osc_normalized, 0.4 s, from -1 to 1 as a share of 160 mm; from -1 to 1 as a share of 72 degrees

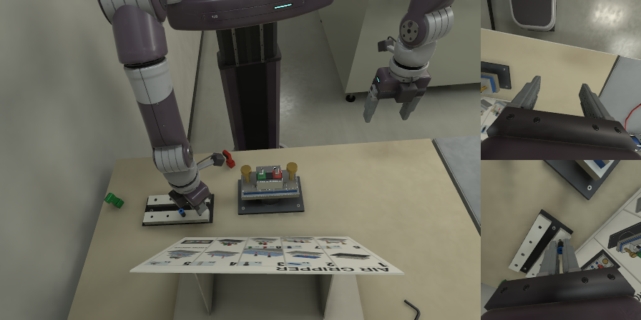R 492 -213 67, 0 0 -100, 77 64 0, 13. L 386 279 192, 1 0 -100, 12 99 0, 76. Base. Camera 837 -75 719, -59 -2 -81, 11 99 -10

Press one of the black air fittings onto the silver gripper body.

[-0.068, 0.302, 0.399, 0.000, 0.002, 0.143, 1.00, 0.000, 0.000, 0.000, 0.000, 0.000, 0.000, -0.61, 0.000, 0.000, 0.000]
